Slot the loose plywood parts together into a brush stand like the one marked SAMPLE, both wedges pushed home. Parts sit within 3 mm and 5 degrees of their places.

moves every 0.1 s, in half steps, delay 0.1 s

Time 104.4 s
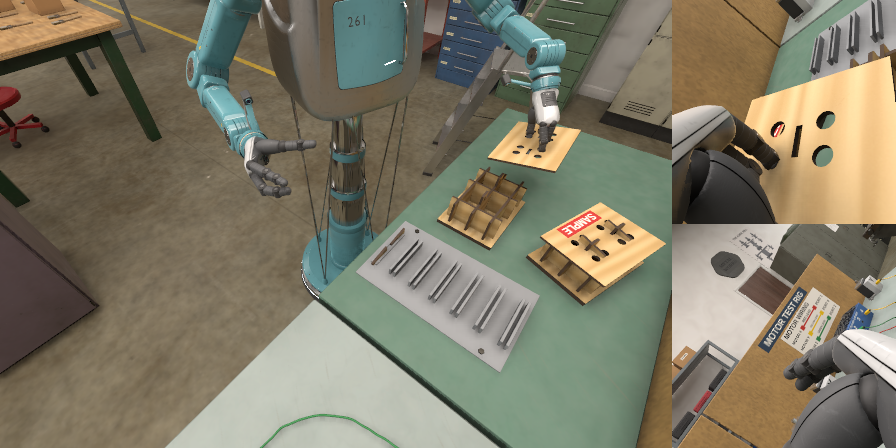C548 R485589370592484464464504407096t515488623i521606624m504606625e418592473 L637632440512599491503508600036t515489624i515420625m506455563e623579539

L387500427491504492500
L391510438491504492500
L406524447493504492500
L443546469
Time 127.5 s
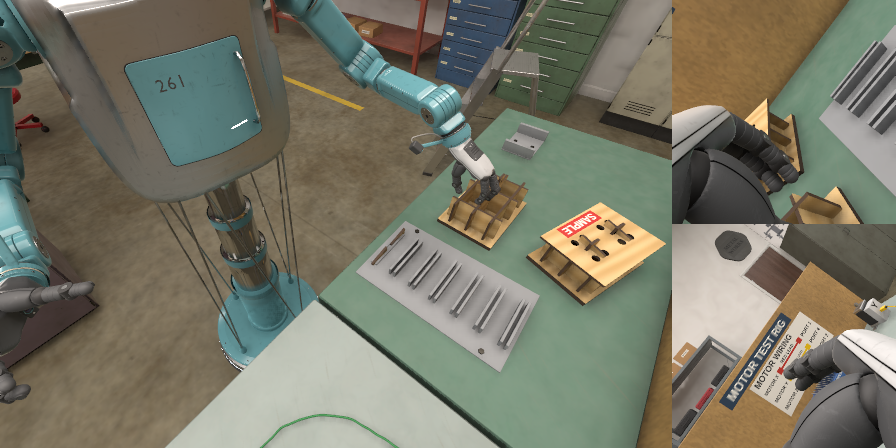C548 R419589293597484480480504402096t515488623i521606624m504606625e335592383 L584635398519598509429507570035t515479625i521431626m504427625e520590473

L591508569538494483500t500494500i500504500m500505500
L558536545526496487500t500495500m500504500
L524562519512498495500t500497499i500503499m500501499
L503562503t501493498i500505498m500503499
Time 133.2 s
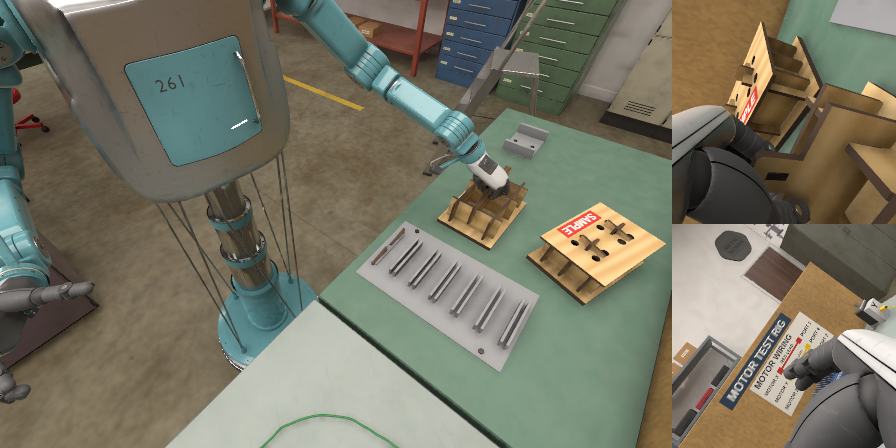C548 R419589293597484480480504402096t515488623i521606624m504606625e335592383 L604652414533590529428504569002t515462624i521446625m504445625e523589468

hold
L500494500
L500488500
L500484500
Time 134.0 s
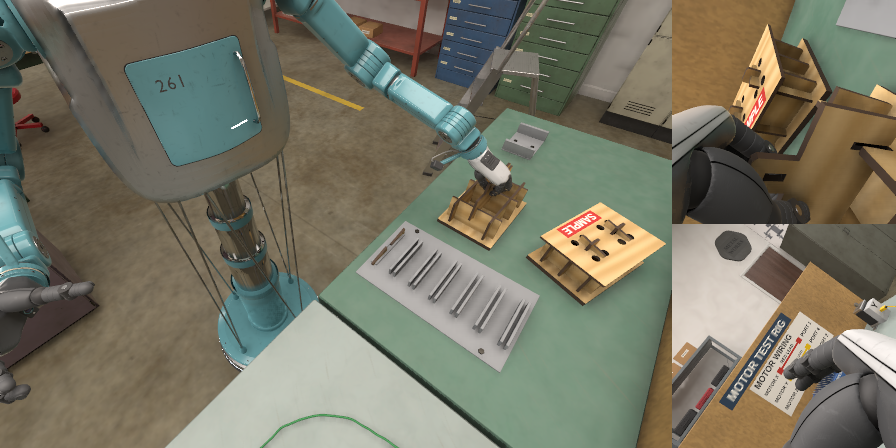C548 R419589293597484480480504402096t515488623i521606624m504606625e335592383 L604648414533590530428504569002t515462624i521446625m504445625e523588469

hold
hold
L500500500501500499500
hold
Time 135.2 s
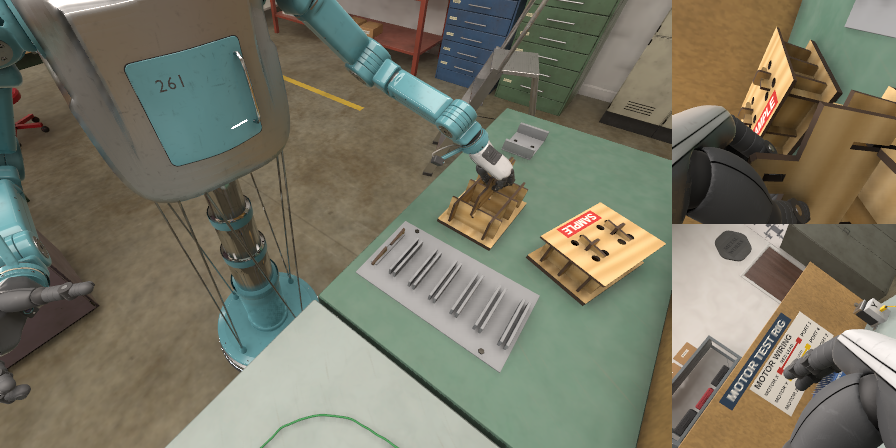C548 R419589293597484480480504402096t515488623i521606624m504606625e335592383 L604643414535588531428504570002t515462624i521446625m504444625e524587470

L500484500501500499500
L500484500
L499486501501500499500
L500486500503500497500
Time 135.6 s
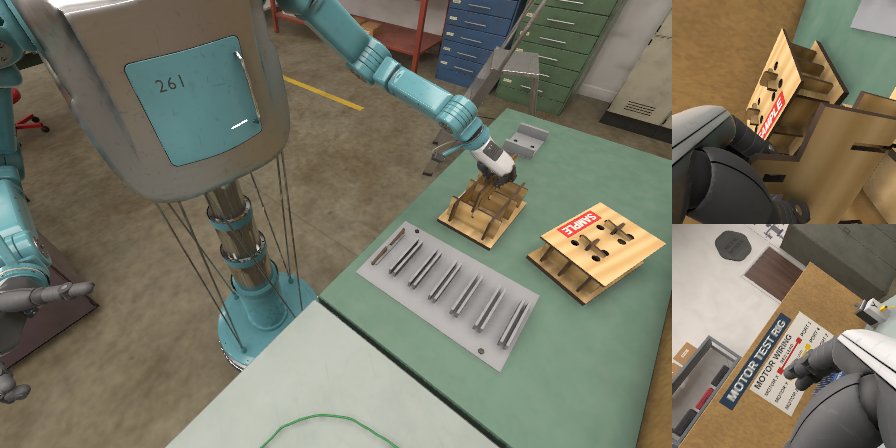C548 R419589293597484480480504402096t515488623i521606624m504606625e335592383 L604640415536588532428504570002t515462624i521446625m504444625e524587471

L500488500
hold
hold
hold
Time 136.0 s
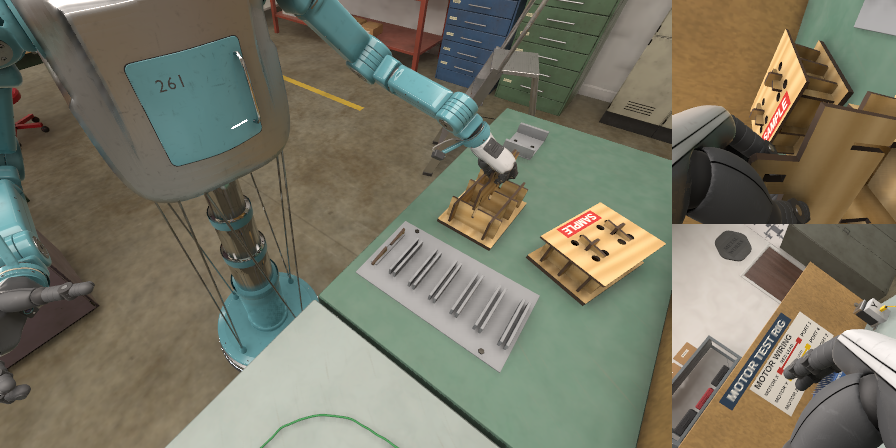C548 R419589293597484480480504402096t515488623i521606624m504606625e335592383 L604638415537587533428504570002t515462624i521446625m504444625e524586472

L499472499
L496446496
L484434476497496503500
L467442454494492505500
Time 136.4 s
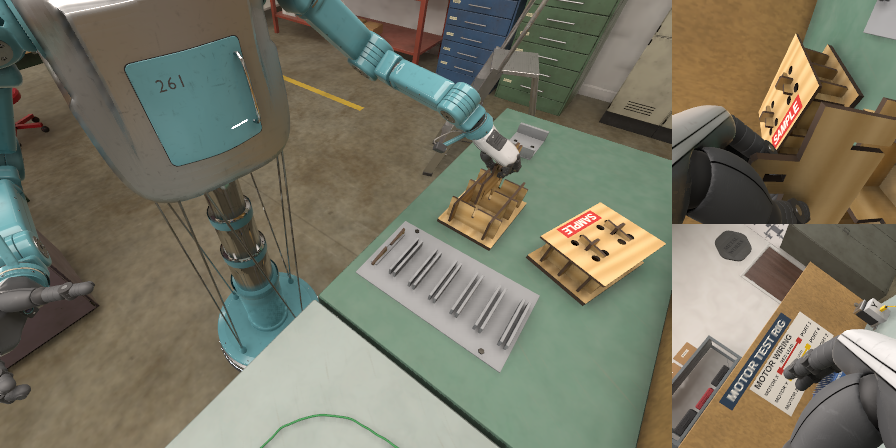C548 R419589293597484480480504402096t515488623i521606624m504606625e335592383 L603631414537587533428504569002t515462624i521446625m504444625e525585473

L451458426493488507500
L438478408493486507500
L430488399490488504500e486528424
L425494400492490499500e479528428
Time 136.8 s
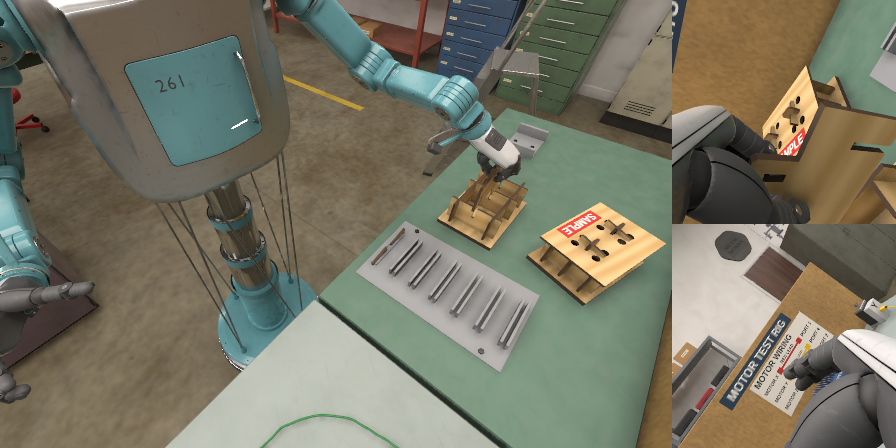C548 R419589293597484480480504402096t515488623i521606624m504606625e335592384 L592624397530590530422505563002t515462624i521446625m504444625e525588464

L425498403492494494500
L422502403491498487500
L421506404491502481500
L419510406493504477500
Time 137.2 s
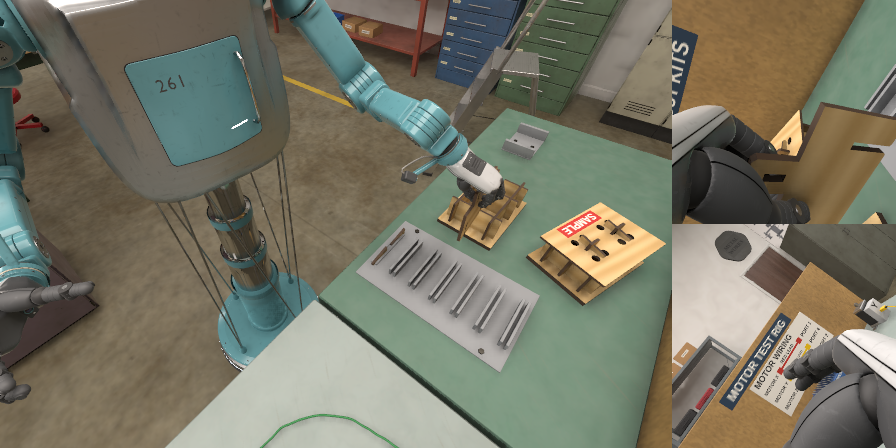C548 R419589293597484480480504402096t515488623i521606624m504606625e335592384 L576623376535590525421514559002t515462624i521446625m504444625e519594449

L421518410495506473500
L429530419493508474500
L455564449495506483500e468512475
L484594482
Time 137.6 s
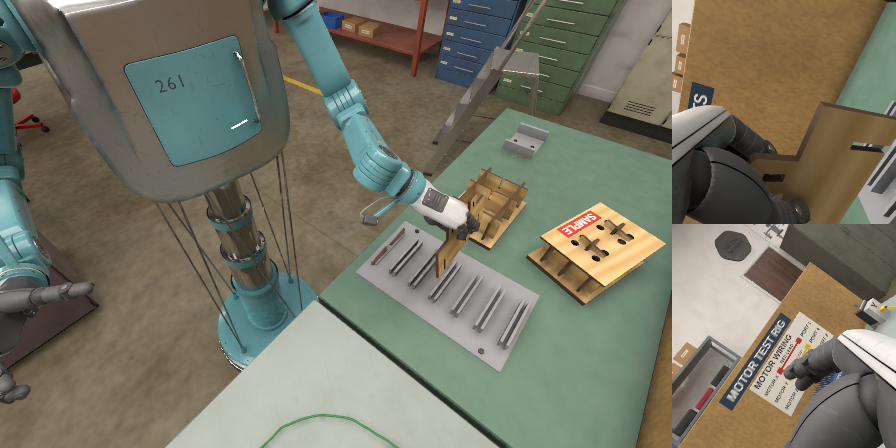C548 R419589293597484480480504402096t515488623i521606624m504606625e335592384 L561628358552583519427531561002t515462624i521446625m504444625e509599438

L500592500
L500572503
L499546501
L500526500
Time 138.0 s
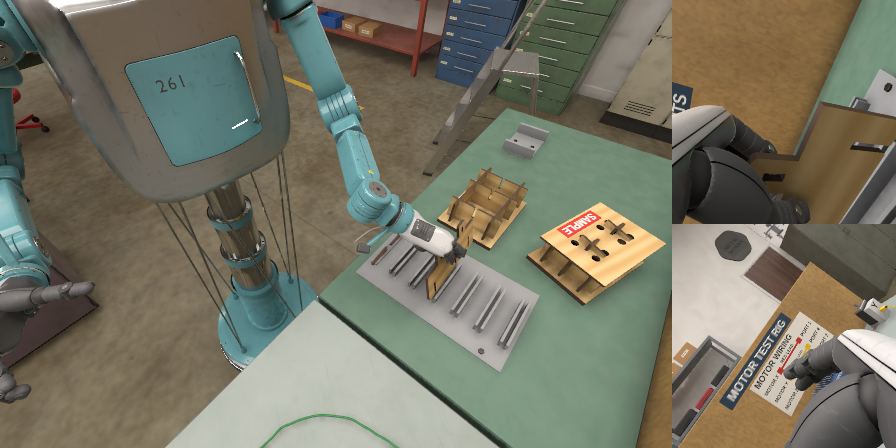C548 R419589293597484480480504402096t515488623i521606624m504606625e335592384 L561646358553583519428532562002t515462624i521446625m504444625e505600435

L501512501
hold
hold
L500498500
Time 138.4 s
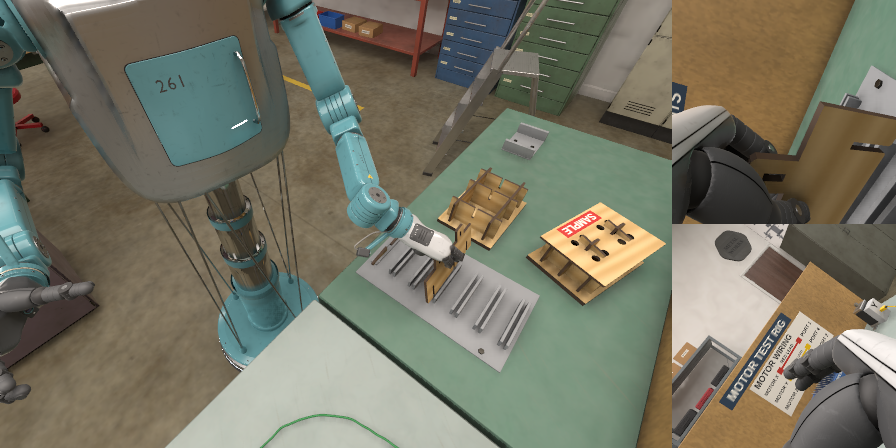C548 R419589293597484480480504402096t515488623i521606624m504606625e335592384 L561648358553583519428532562002t515462624i521446625m504444625e504600434

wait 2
L500504500
L500510500499502499500
L499518499
L500522500500502497500
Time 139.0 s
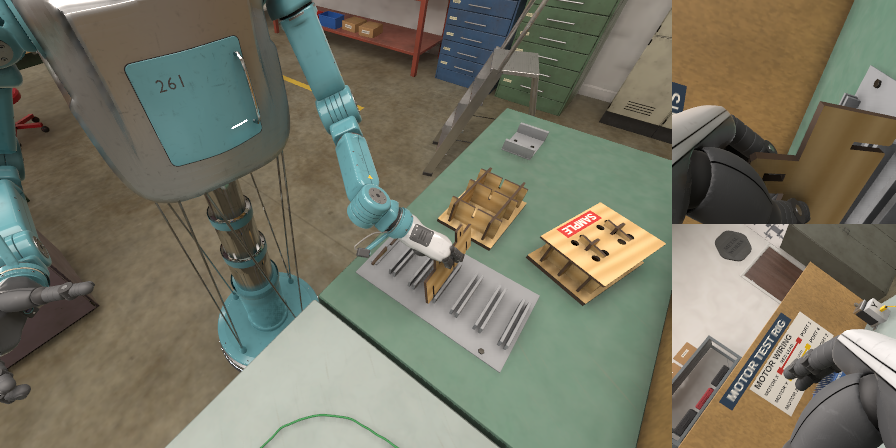C548 R419589293597484480480504402096t515488623i521606624m504606625e335592383 L561649357553583519428532562002t515462624i521446625m504444625e504600434

L499518499
L500512500
L500506500
Lm500504498
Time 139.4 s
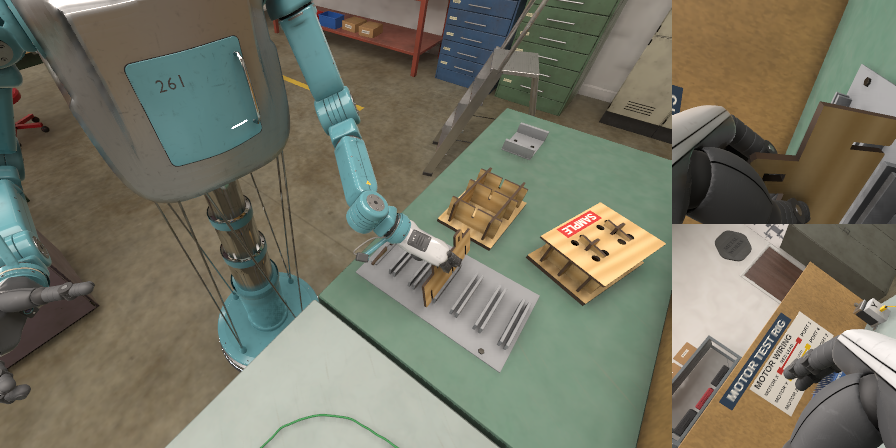C548 R419589293597484480480504402096t515488623i521606624m504606625e335592383 L561653357554582518429533563002t515462624i521446625m504444625e504600434

hold
hold
L501502501
L501506501
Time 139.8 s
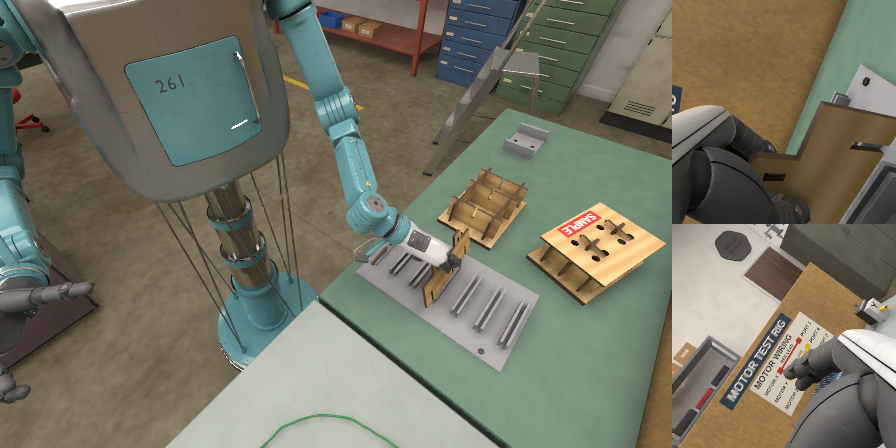C548 R419589293597484480480504402096t515488623i521606624m504606625e335592383 L561653357554582518429533563002t515462624i521446625m504445625e503600434

L500508503
L499508501
L499508501
L500506500
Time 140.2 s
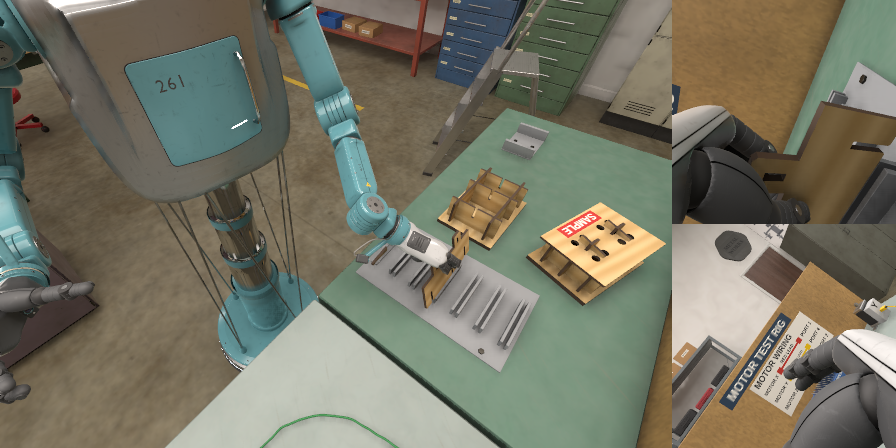C548 R419589293597484480480504402096t515488623i521606624m504606625e335592383 L561654358554582518429533563002t515462624i521446625m504445625e503600433

L499504501
L496504504
L497502503503500503500
L503500497508500509500
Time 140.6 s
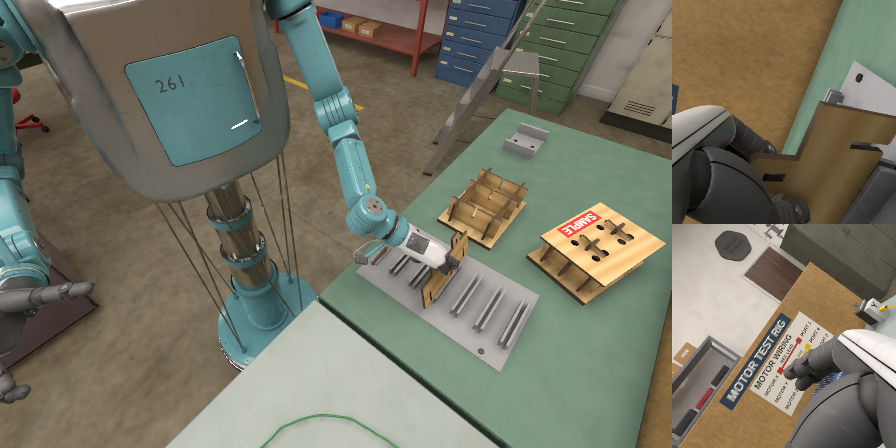C548 R419589293597484480480504402096t515488623i521606624m504606625e335592383 L560656358554582518429533563002t515462624i521446625m504445625e503601433

L507498493512500513500
L509498492513500515500
L508498491513500515500
L508498491513500515500
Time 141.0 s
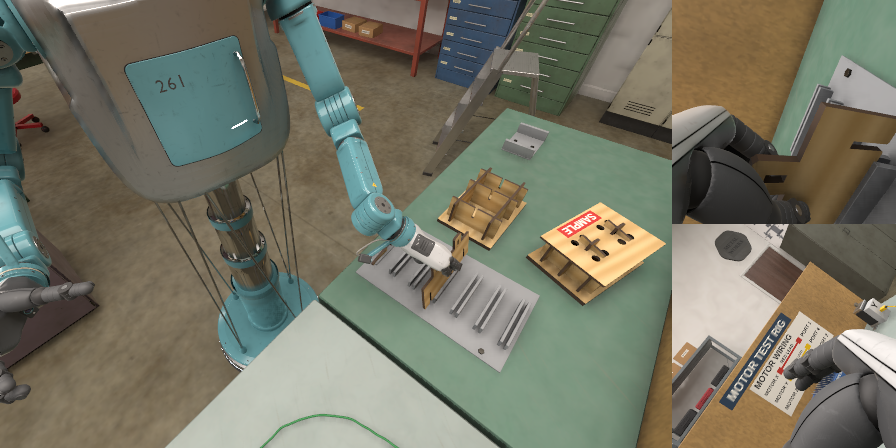C548 R419589293597484480480504402096t515488623i521606624m504606625e335592383 L561656358549584523427524564002t515462624i521446625m504445625e504599431

L509500492512500513500
L507504493509500510500
L506504495507500507500
L504504496505500506500
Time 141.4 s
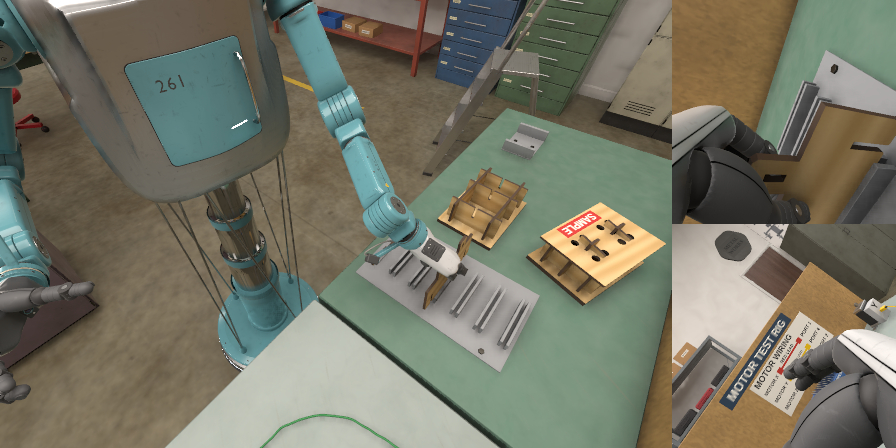C548 R419589293597484480480504402096t515488623i521606624m504606625e335592383 L563656356539586531426510566002t515462624i521446625m504445625e506596425

L503502497502500506500
L501502499
hold
hold
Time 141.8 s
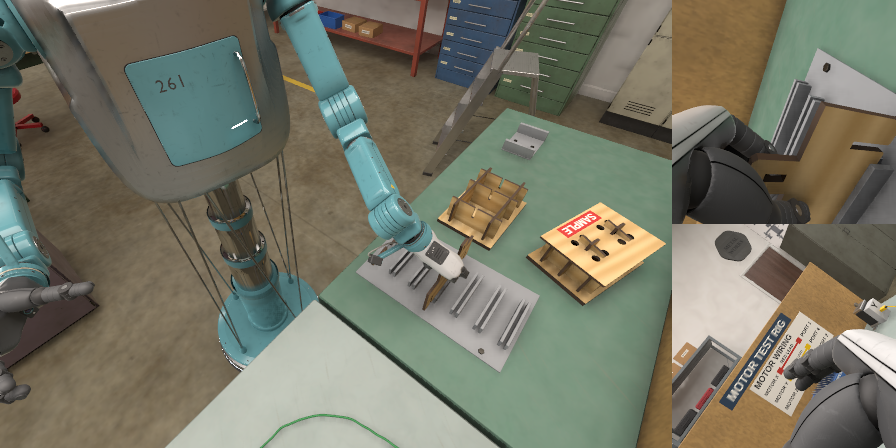C548 R419589293597484480480504402096t515488623i521606624m504606625e335592383 L563657356536587533425505566002t515462624i521446625m504445625e507595423

hold
L500504500
L500508500503500500500
L500510497
L500510497501502501500
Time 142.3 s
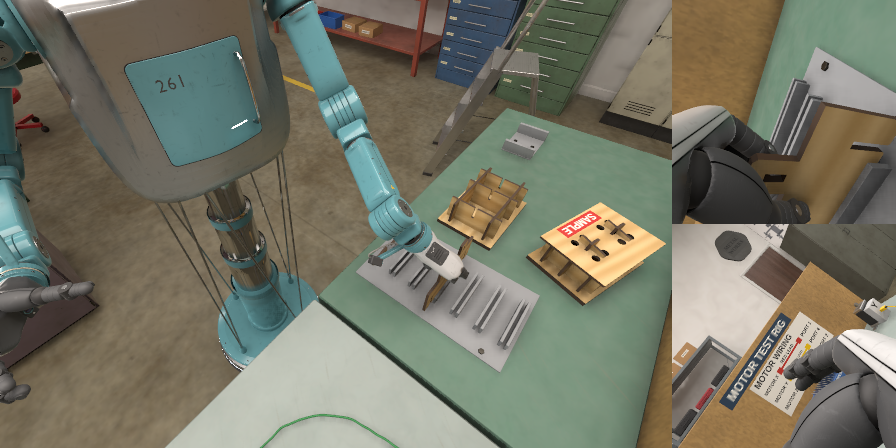C548 R419589293597484480480504402096t515488623i521606624m504606625e335592383 L563658356536587534425505566002t515462624i521446625m504445625e507595422

L500510500
L501510501501500501500t501494498i499505498m500502499
L500506500501500501500t500498500i500502500m500501500
Lt500501500i500499500m500499500
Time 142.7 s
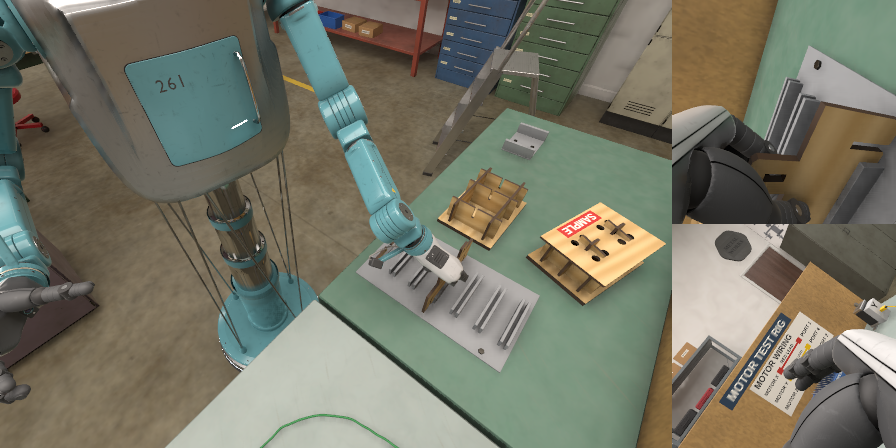C548 R419589293597484480480504402096t515488623i521606624m504606625e335592383 L563660355535587535426504567002t515462624i521446625m504445625e507594421

Lt500501500i500499500m500498500
Lt500501500i500498500m500498500
Lt500502500i500497500m500497500
Lt500505500i500493500m500495500
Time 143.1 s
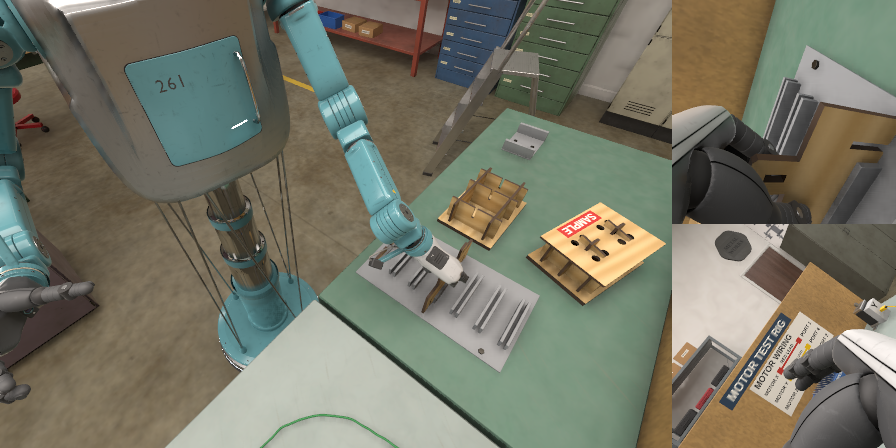C548 R419589293597484480480504402096t515488623i521606624m504606625e335592383 L563660355535587535426503567006t515464624i521443626m504443625e507594421

Lm500495500
hold
hold
hold
hold
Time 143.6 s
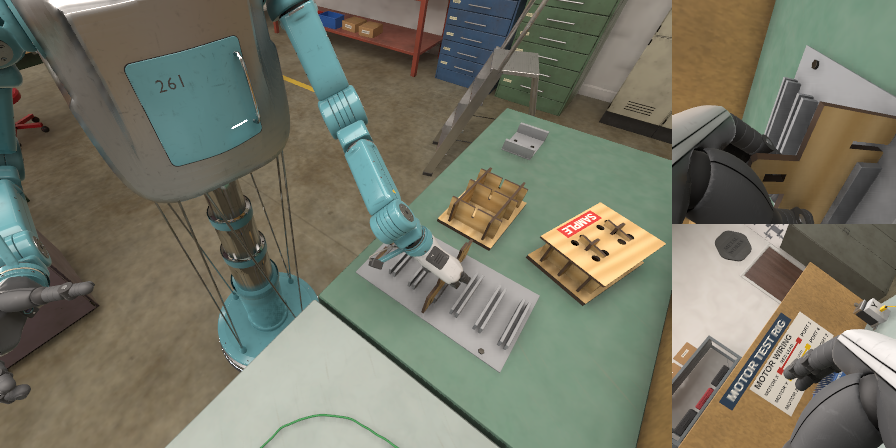C548 R419589293597484480480504402096t515488623i521606624m504606625e335592383 L563660355535587535426503567017t515469624i521437626m504438625e507594421

L497492497
L493482493
L489466488
L485448486
L489418491e515498514
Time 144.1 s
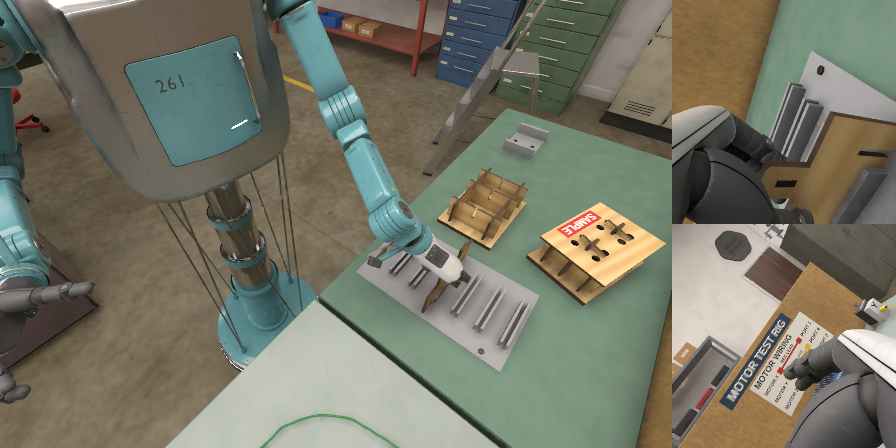C548 R419589293597484480480504402096t515488623i521606624m504606625e335592383 L562657354535587535426503567017t515469624i521437626m504437625e507594421

L499398501
L515412532500500503500
L530444564501498504500
L544472592501498504500
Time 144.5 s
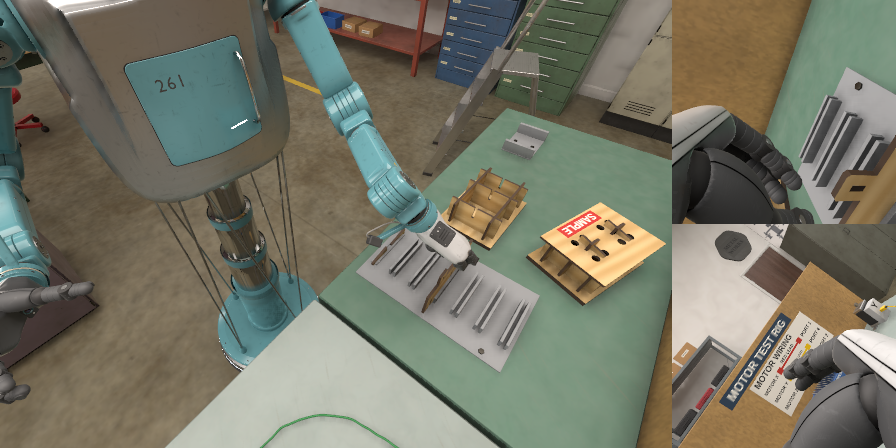C548 R419589293597484480480504402096t515488623i521606624m504606625e335592383 L562638355535587534426503567017t515469624i521437626m504437625e510594426

L551490607501498504500
L557500613501498507500
L560500610500500506500
L561500609498502504500
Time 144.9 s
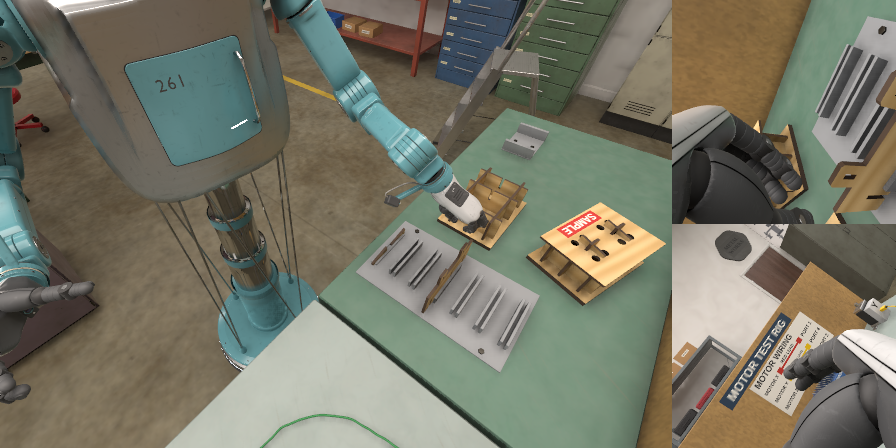C548 R419589293597484480480504402096t515488623i521606624m504606625e335592383 L572635376531589535425500566017t515469624i521437626m504437625e516596445

L561500609
L557500613498502504500e521468599
L550500614497504503500e518462602
L544502610497504503500
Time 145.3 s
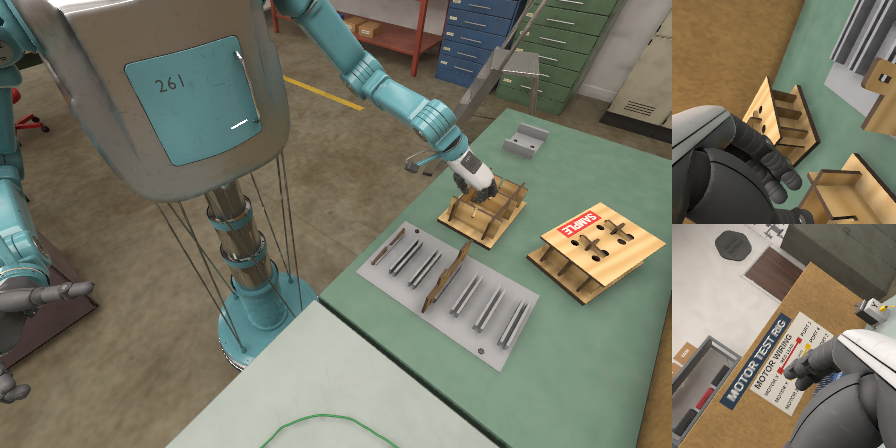C548 R419589293597484480480504402096t515488623i521606624m504606625e335592383 L584635400529590533426499567017t515469624i521437626m504437625e521591465

L536512601497504503500
L523538562
L508562525
L500558503
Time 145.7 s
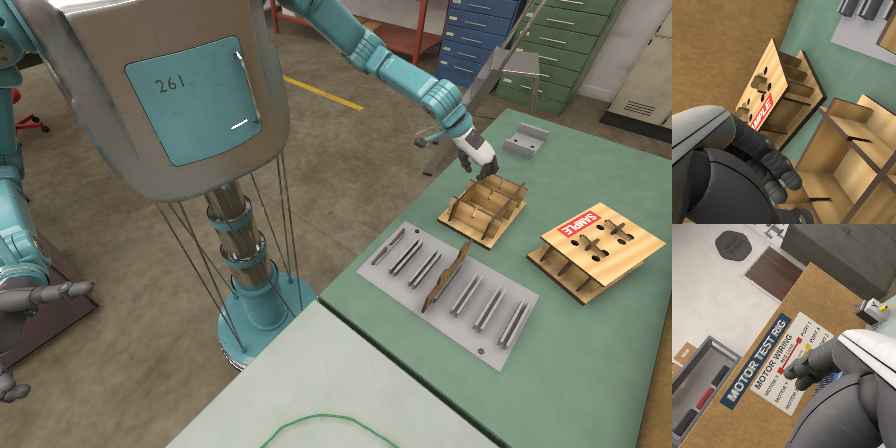C548 R419589293597484480480504402096t515488623i521606624m504606625e335592383 L591636419529591530428499570017t515469624i521437626m504437625e521585482

L500538497
L499520499
hold
hold
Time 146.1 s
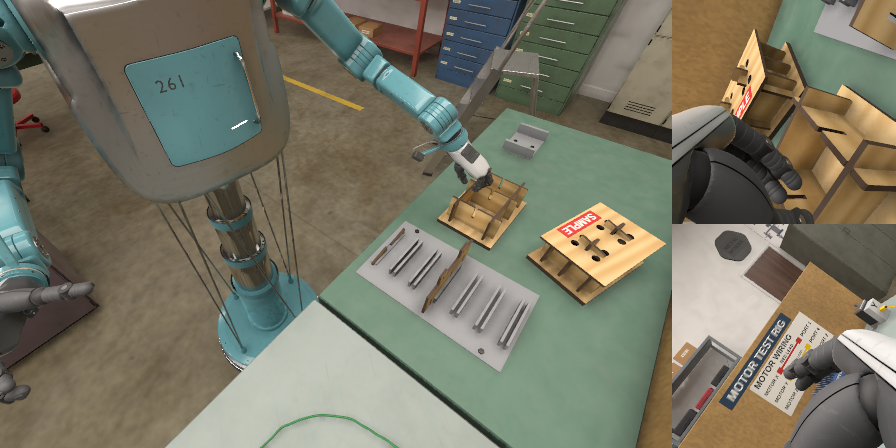C548 R419589293597484480480504402096t515488623i521606624m504606625e335592383 L592647419528591531428499570017t515469624i521437626m504437625e519588479

hold
L503510503
L505518506499500499500
L508526509
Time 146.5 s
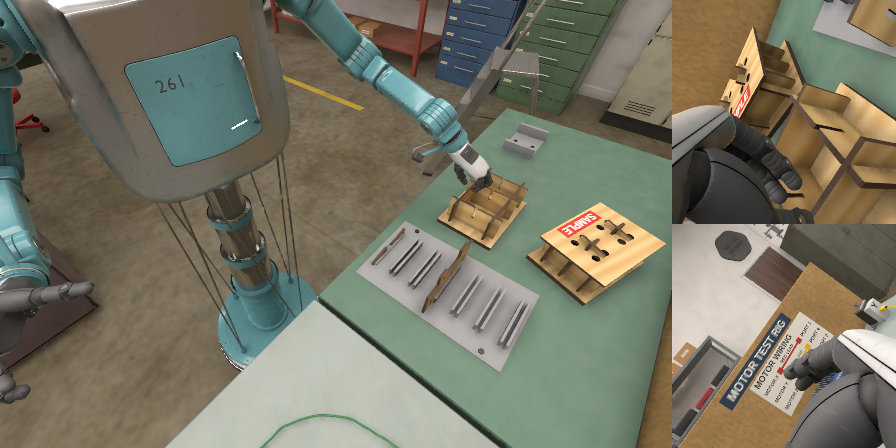C548 R419589293597484480480504402096t515488623i521606624m504606625e335592384 L592649420528591531428499569017t515469624i521437626m504437625e519588479

L511532512
L512532511
L511530509
L507524507
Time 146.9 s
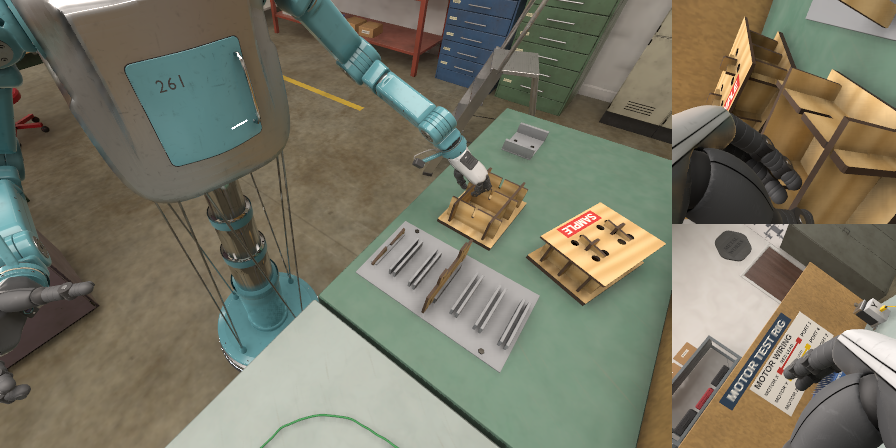C548 R419589293597484480480504402096t515488623i521606624m504606625e335592384 L594655422529591530428500569017t515469624i521437626m504437625e518589478

L505520506
hold
L501504501
hold
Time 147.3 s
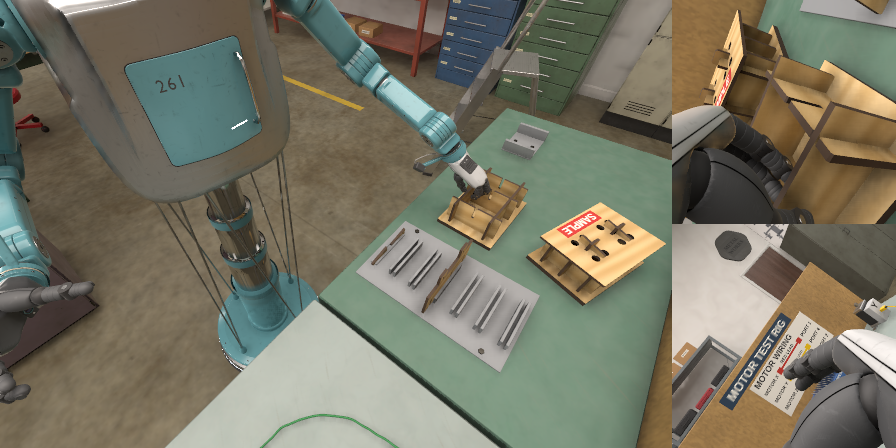C548 R419589293597484480480504402096t515488623i521606624m504606625e335592384 L595658423529591530428500570017t515469624i521437626m504437625e518590476

Lt500495500i500507500m500505500
hold
Lt500495500i500507499m500505500
Lt500495500i500507499m500505500
Lt500495500i500506500m500505500
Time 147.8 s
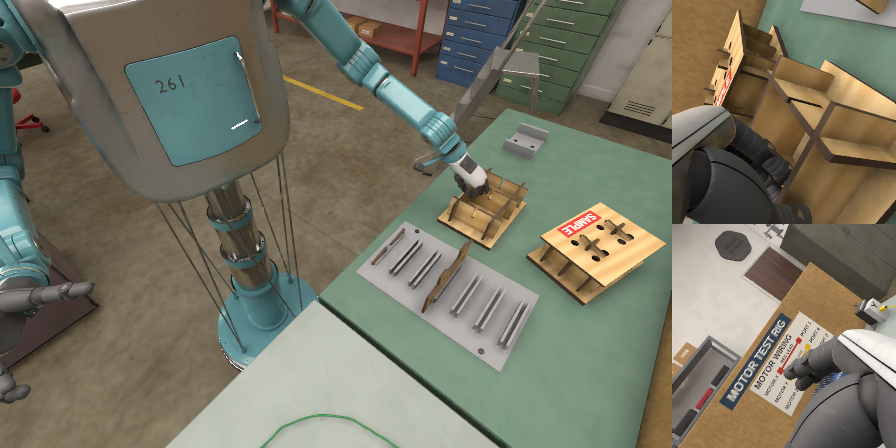C548 R419589293597484480480504402096t515488623i521606624m504606625e335592383 L595658423529591530428500570007t515464624i521443626m504442625e518590476

Lt500500499i500501500m500505500
Lt500497499i499503499m500501500
Lt501492497i499505497m500501498
Lt501488497i499507497m501502498
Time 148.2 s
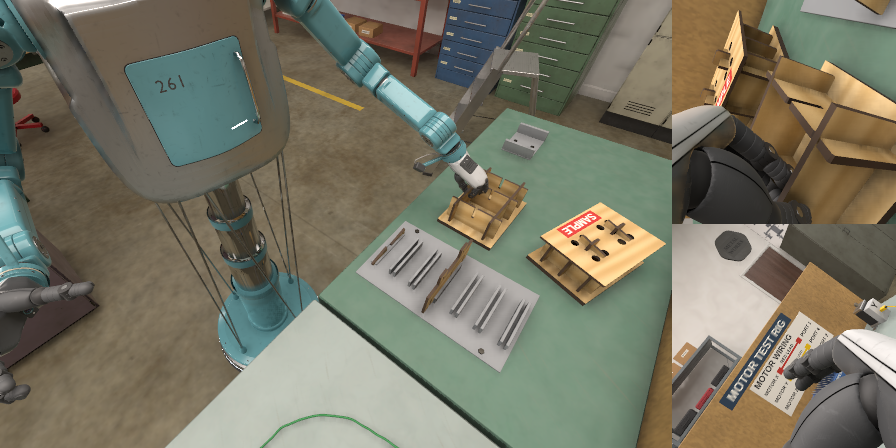C548 R419589293597484480480504402096t515488623i521606624m504606625e335592383 L595658423529591530428500570004t515464625i521445626m504445626e518590476

Lt501489497
hold
Lt501491497
Lm500503498
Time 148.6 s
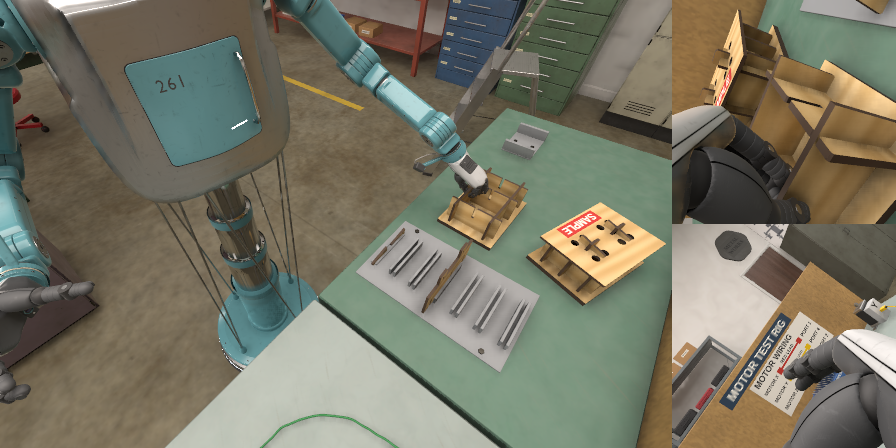C548 R419589293597484480480504402096t515488623i521606624m504606625e335592383 L595658423529591530428500570002t515462624i521446626m505445625e518590476

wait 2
L500496500
L500492500500500497500
L499490501
L499492501499500499500
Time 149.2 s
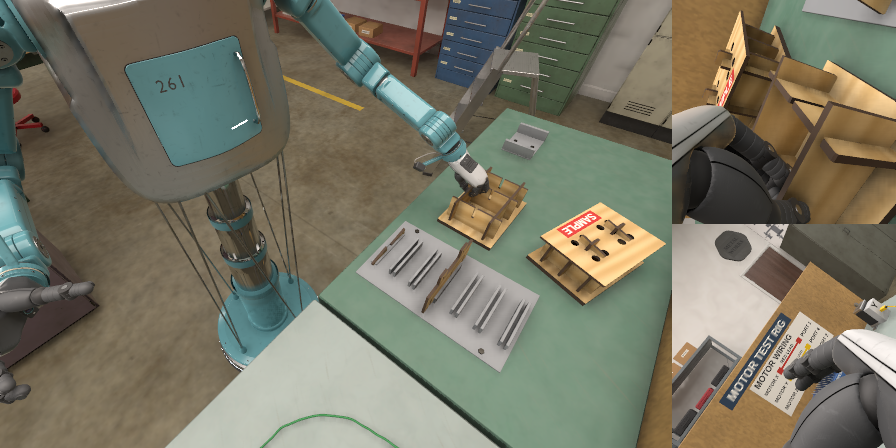C548 R419589293597484480480504402096t515488623i521606624m504606625e335592384 L595657423530591530428501570002t515462624i521446626m504445625e518590477

hold
hold
hold
L500496500
L500492500
